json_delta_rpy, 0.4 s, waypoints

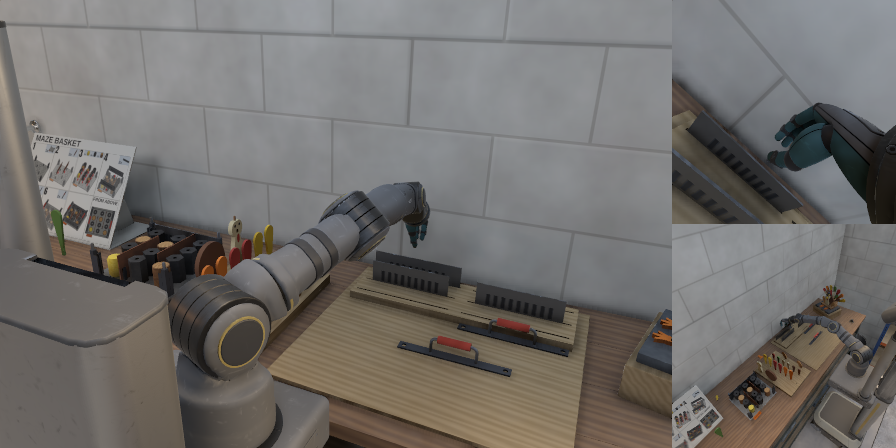R 763 -46 131, 26 1 -97, 97 3 26, 17, tips 12 24 105, 17 54 105, 3 54 105. Base. Camera -410 -377 657, 84 39 -38, 42 -91 1

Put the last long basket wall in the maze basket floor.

{"arm": {"position": {"x": 2.8, "y": -4.3, "z": -31.3}, "grip": 0.10, "thumb": {"thumb_x": 0.0, "thumb_y": 6.0, "thumb_z": 0.0}, "index": {"index_x": 0.0, "index_y": -5.0, "index_z": 0.0}, "middle": {"middle_x": 0.0, "middle_y": -5.0, "middle_z": 0.0}}, "base": {"forward": 0.0, "left": 0.1, "turn_left": 0.0}}
